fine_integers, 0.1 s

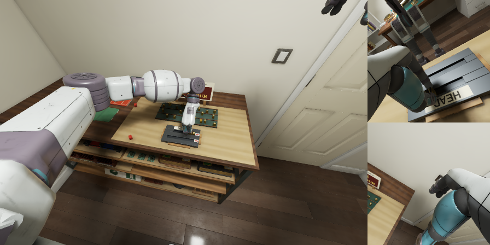R 630 -289 583, 0 0 -100, 100 0 0, 119, tips 21 -14 152, 30 130 154, 6 130 155. L 613 91 52, 0 1 -100, 100 9 0, 3, tips 22 -41 153, 24 -73 155, 9 -56 79. Base. Head 12 47. Camera 153 16 627, 66 14 -74, 20 -98 0
63034,-28907,58328,-22188,-22238,-19,11900,2127,-1356,15191,2995,12957,15361,573,13026,15452,61258,9124,5151,-21107,-23159,-50,311,2245,-4089,15270,2397,-7312,15479,880,-5567,7881,0,0,0,2035,8263

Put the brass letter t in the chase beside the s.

63032,-28896,58300,-22187,-22237,-18,11900,2124,-1353,15192,2996,12954,15362,572,13023,15453,61268,9118,5176,-21112,-23162,-54,0,2245,-3989,15270,2397,-7412,15479,878,-5491,7936,9,1,0,2033,8257
